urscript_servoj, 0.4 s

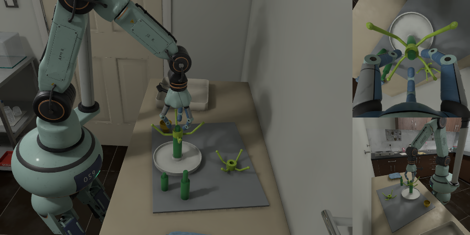R joints -33 10 118 -5 46 -10, 331 218 192, -1 0 -100, 69 72 0, 48, tips 0 -32 146, 28 16 147, -28 16 147. Torso joints 284. Base. Camera 725 -580 818, -37 74 -56, 89 45 0
servoj([-0.5714, 0.1822, 2.0577, -0.0846, 0.8002, -0.1789])
rq_move(168)
set_thumb([0.000, -0.032, 0.146])
set_index([0.028, 0.016, 0.147])
set_middle([-0.028, 0.016, 0.147])
set_torso([0.284])
set_base([0.000, 0.000, 0.0000])

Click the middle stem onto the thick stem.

servoj([-0.4727, 0.1137, 1.9782, -0.0623, 0.9432, -0.2997])
set_thumb([0.000, -0.032, 0.147])
set_index([0.029, 0.017, 0.147])
